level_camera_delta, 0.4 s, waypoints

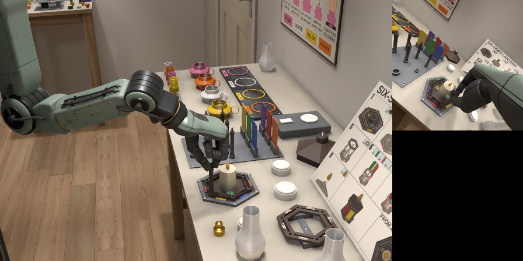R 14 605 956, 10 100 2, 95 -10 28, 0, tips 19 48 148, 22 68 150, 8 53 81, -13 50 72. Base. Camera 1556, -2 47 88, 100 3 0

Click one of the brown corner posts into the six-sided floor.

R501499500500500501500t500498500i500502500m500499499r500500499
